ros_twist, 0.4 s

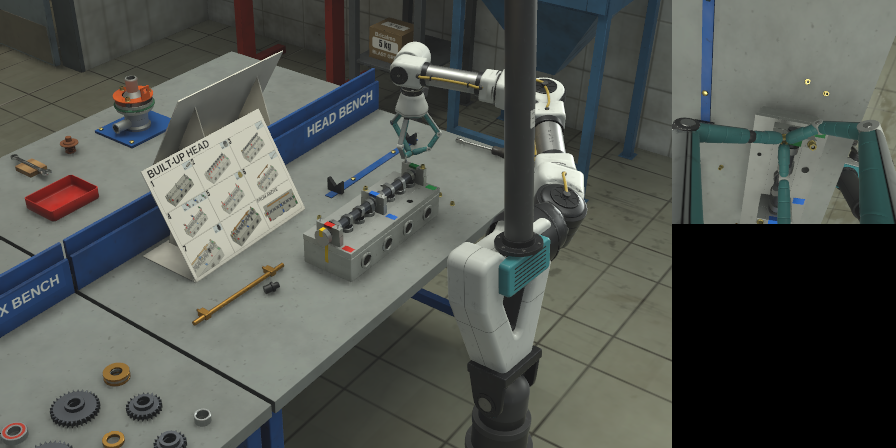R 648 -484 135, -1 0 -100, -97 23 1, 5, tips 0 -9 166, 8 5 167, -8 5 167. Base. Camera -750 1268 1388, 58 -61 -54, -73 -69 -2

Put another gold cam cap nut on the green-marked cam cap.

twist: {linear: {x: 0.007, y: 0.013, z: -0.019}, angular: {x: 0.01, y: -0.01, z: 0.24}}
gripper: {position: 0.000}
thumb: {thumb_x: 0.000, thumb_y: 0.000, thumb_z: 0.000}
index: {index_x: 0.000, index_y: 0.000, index_z: 0.000}
middle: {middle_x: 0.000, middle_y: 0.000, middle_z: 0.000}
cmd_vel: {linear: {x: 0.000, y: 0.000}, angular: {z: 0.000}}
